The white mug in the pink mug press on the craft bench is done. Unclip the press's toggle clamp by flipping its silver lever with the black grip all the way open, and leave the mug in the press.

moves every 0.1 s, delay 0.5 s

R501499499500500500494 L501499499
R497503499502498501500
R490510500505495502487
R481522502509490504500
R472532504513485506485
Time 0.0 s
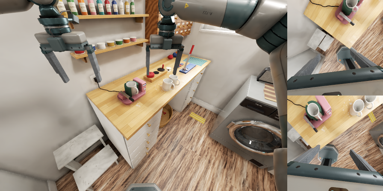C541 R523562363500600500600500502128e597508323 L435556338500600500600500502128e366503290

R465541505516481508500
R461546506519479509486
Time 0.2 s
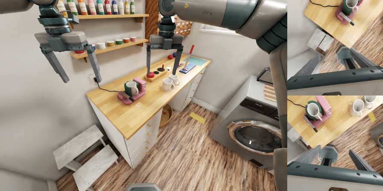C541 R523562363500600500600500502122e597508323 L435556338500600500600500502128e366503290

R460548507520478509500e504531511
R459549507521477509486e503533511
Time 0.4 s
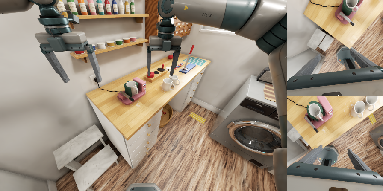C541 R522563364499600502600501504109e597508323 L435556338500600500600500502128e366503290

R459549508520477509500
R460550507520477510492
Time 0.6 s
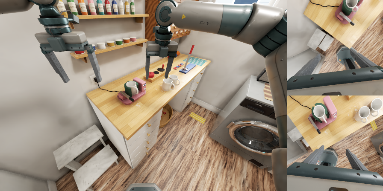C541 R518568364496600508599503511094e597511324 L435556338500600500600500502128e366503290

R461549507520477510500
R463548506520478509500
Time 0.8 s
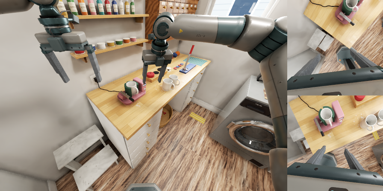C541 R510578366489597520596506526080e598516326 L435556338500600500600500502128e366503290

R468541505517481508500
R475532503513485506500
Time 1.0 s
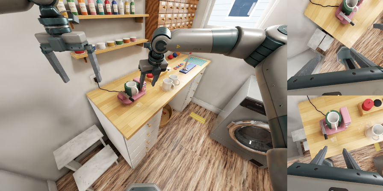C541 R503586368481594529592506540066e598520327 L435556338500600500600500502128e366503290

R484520502509490504500
R492510500
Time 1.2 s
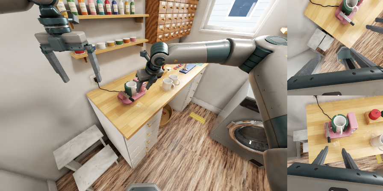C541 R498592369474590535587506549058e598527330 L435556338500600500600500502128e366503290

hold
hold
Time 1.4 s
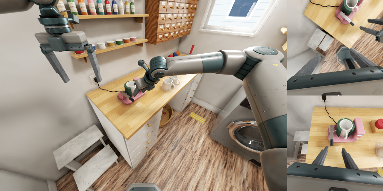C541 R490602370463583542578503563058e599535331 L435556338500600500600500502128e366503290

hold
hold
